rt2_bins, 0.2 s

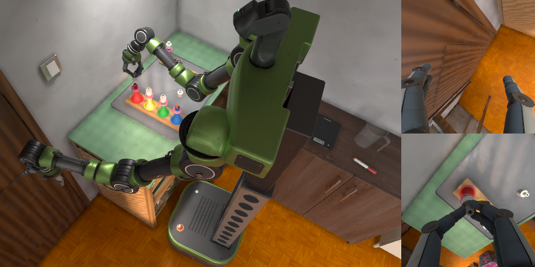R 642 -284 214, 1 -1 -100, -72 -69 0, 4, tips 0 -11 145, 12 11 146, -12 11 147. L 706 354 145, 47 10 -88, -86 -18 -48, 126, tips 0 75 145, 12 -74 147, -12 -74 147. Base. Camera 4 596 1325, 14 -53 -84, -92 -39 9

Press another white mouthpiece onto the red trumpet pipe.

0 126 133 121 128 128 128 255 128 128 128 128 128 128 128 128 128 128 128 128 128 128 128 0 128 128 128 128 128 128 128 128 128 128 128 128
